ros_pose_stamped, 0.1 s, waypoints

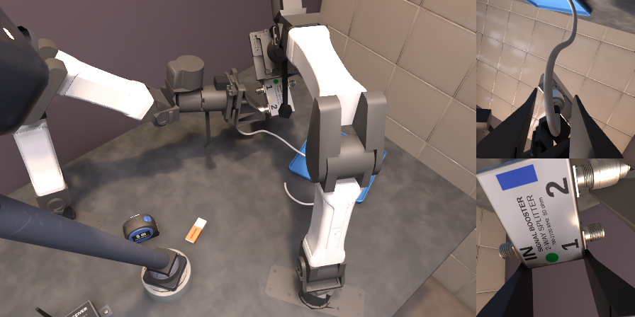R 466 -103 198, 60 32 -73, -49 87 -2, 59. L 388 -87 151, 50 -85 -16, 84 52 -13, 42. Camera -240 -221 783, 60 17 -78, 28 -96 0
right_pose: {position: {x: 0.4660, y: -0.1028, z: 0.1983}, orientation: {x: -0.242, y: 0.899, z: 0.083, w: 0.355}}
right_gripper: {position: 0.0594}
left_pose: {position: {x: 0.3883, y: -0.0867, z: 0.1511}, orientation: {x: 0.335, y: 0.686, z: -0.358, w: 0.538}}
left_gripper: {position: 0.0418}

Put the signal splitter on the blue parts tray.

right_pose: {position: {x: 0.4665, y: -0.1029, z: 0.1975}, orientation: {x: -0.240, y: 0.900, z: 0.086, w: 0.352}}
right_gripper: {position: 0.0498}
left_pose: {position: {x: 0.3889, y: -0.0887, z: 0.1531}, orientation: {x: 0.171, y: 0.729, z: -0.524, w: 0.405}}
left_gripper: {position: 0.0417}
